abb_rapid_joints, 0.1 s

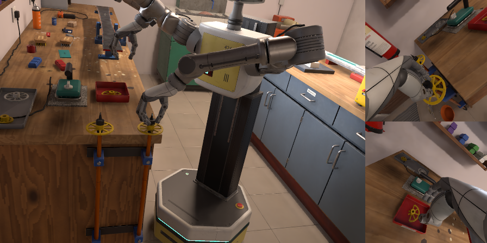R joints 101 84 -72 136 -96 103 -70, 429 -279 1056, 0 0 -100, 76 -65 0, 40, tips 14 22 134, 24 78 136, 7 79 136, -11 79 132. L joints 105 59 -103 104 -88 34 -153, 595 70 953, -1 0 -100, -74 67 0, 21, tips 15 -32 134, 25 -68 135, 7 -70 136, -11 -63 131. Torso joints 635. Base. Camera 1332 740 1450, -72 -53 -44, -64 76 14
T_ROB_R: MoveAbsJ [100.7,84.3,-72.1,136.0,-96.0,103.2,-70.1], vmax, fine, tool0;
T_ROB_R: g_MoveTo 39.7;
T_ROB_R: Set_thumb [13.9,22.5,134.2];
T_ROB_R: Set_index [24.4,78.2,135.9];
T_ROB_R: Set_middle [6.6,78.6,135.6];
T_ROB_R: Set_ring [-11.2,78.8,131.6];
T_ROB_L: MoveAbsJ [104.7,59.1,-103.4,103.9,-88.1,34.4,-152.9], vmax, fine, tool0;
T_ROB_L: g_MoveTo 20.9;
T_ROB_L: Set_thumb [15.4,-31.5,134.4];
T_ROB_L: Set_index [25.5,-67.6,135.5];
T_ROB_L: Set_middle [7.2,-69.6,136.3];
T_ROB_L: Set_ring [-10.9,-62.8,131.5];
Set_torso [634.6];
Set_base [0.0,0.0,0.0];

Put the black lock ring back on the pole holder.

T_ROB_R: MoveAbsJ [100.8,84.4,-72.1,136.0,-95.9,103.3,-70.2], vmax, fine, tool0;
T_ROB_R: g_MoveTo 39.6;
T_ROB_R: Set_thumb [14.3,23.0,134.1];
T_ROB_R: Set_middle [6.6,79.3,135.6];
T_ROB_L: MoveAbsJ [109.2,56.1,-104.5,107.5,-102.4,43.0,-121.9], vmax, fine, tool0;
T_ROB_L: g_MoveTo 22.1;
T_ROB_L: Set_thumb [15.4,-30.5,133.4];
T_ROB_L: Set_index [25.5,-68.6,134.5];
T_ROB_L: Set_middle [7.2,-70.6,135.3];
T_ROB_L: Set_ring [-10.9,-64.8,131.5];
